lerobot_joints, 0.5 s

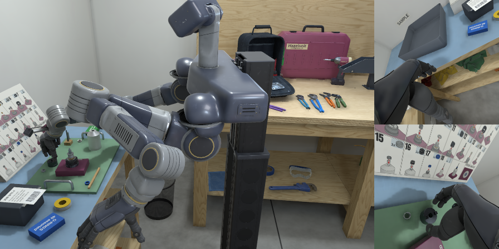R joints 20 69 -70 65 25 -96 85, 640 -197 56, 0 0 -100, 64 -77 0, 46, tips 15 16 124, 24 77 125, 6 77 125, -10 40 66, -21 40 59. L joints -1 110 84 125 -79 -104 -122, 296 407 183, 0 0 -100, -100 0 0, 96, tips 15 12 123, 21 -106 124, 4 -106 125, -13 -107 122, -28 -104 102. Torso joints 560. Base. Camera 180 924 699, -8 -90 -42, -100 9 1
{"right_j1.pos": 19.6, "right_j2.pos": 68.8, "right_j3.pos": -70.0, "right_j4.pos": 64.5, "right_j5.pos": 24.8, "right_j6.pos": -95.6, "right_j7.pos": 84.8, "right_grip.pos": 48, "right_thumb_x.pos": 15.2, "right_thumb_y.pos": 16.5, "right_thumb_z.pos": 124.1, "right_index_x.pos": 24.1, "right_index_y.pos": 77.5, "right_index_z.pos": 125.3, "right_middle_x.pos": 6.5, "right_middle_y.pos": 77.4, "right_middle_z.pos": 125.0, "right_ring_x.pos": -10.0, "right_ring_y.pos": 40.4, "right_ring_z.pos": 65.9, "right_little_x.pos": -21.3, "right_little_y.pos": 39.5, "right_little_z.pos": 59.1, "left_j1.pos": -0.7, "left_j2.pos": 110.1, "left_j3.pos": 83.7, "left_j4.pos": 125.1, "left_j5.pos": -79.1, "left_j6.pos": -104.3, "left_j7.pos": -122.2, "left_grip.pos": 100, "left_thumb_x.pos": 15.1, "left_thumb_y.pos": 12.0, "left_thumb_z.pos": 123.1, "left_index_x.pos": 21.1, "left_index_y.pos": -105.7, "left_index_z.pos": 124.2, "left_middle_x.pos": 4.0, "left_middle_y.pos": -106.2, "left_middle_z.pos": 125.3, "left_ring_x.pos": -12.5, "left_ring_y.pos": -106.9, "left_ring_z.pos": 121.5, "left_little_x.pos": -28.1, "left_little_y.pos": -104.4, "left_little_z.pos": 102.2, "t1.pos": 559.8, "forward.pos": 0.0, "left.pos": 0.0, "turn_left.pos": 0.0}

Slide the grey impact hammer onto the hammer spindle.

{"right_j1.pos": 19.5, "right_j2.pos": 66.5, "right_j3.pos": -70.9, "right_j4.pos": 63.3, "right_j5.pos": 23.1, "right_j6.pos": -93.2, "right_j7.pos": 85.6, "right_grip.pos": 48, "right_thumb_x.pos": 15.3, "right_thumb_y.pos": 16.0, "right_thumb_z.pos": 124.0, "right_index_x.pos": 24.2, "right_index_y.pos": 77.7, "right_index_z.pos": 125.3, "right_middle_x.pos": 6.5, "right_middle_y.pos": 77.5, "right_middle_z.pos": 124.9, "right_ring_x.pos": -10.0, "right_ring_y.pos": 40.6, "right_ring_z.pos": 65.9, "right_little_x.pos": -21.7, "right_little_y.pos": 39.5, "right_little_z.pos": 58.4, "left_j1.pos": -0.7, "left_j2.pos": 110.1, "left_j3.pos": 83.7, "left_j4.pos": 125.1, "left_j5.pos": -79.1, "left_j6.pos": -104.3, "left_j7.pos": -122.2, "left_grip.pos": 100, "left_thumb_x.pos": 15.1, "left_thumb_y.pos": 12.0, "left_thumb_z.pos": 123.1, "left_index_x.pos": 21.1, "left_index_y.pos": -105.7, "left_index_z.pos": 124.2, "left_middle_x.pos": 4.0, "left_middle_y.pos": -106.2, "left_middle_z.pos": 125.3, "left_ring_x.pos": -12.5, "left_ring_y.pos": -106.9, "left_ring_z.pos": 121.5, "left_little_x.pos": -28.1, "left_little_y.pos": -104.4, "left_little_z.pos": 102.2, "t1.pos": 559.8, "forward.pos": 0.0, "left.pos": 0.0, "turn_left.pos": 0.0}
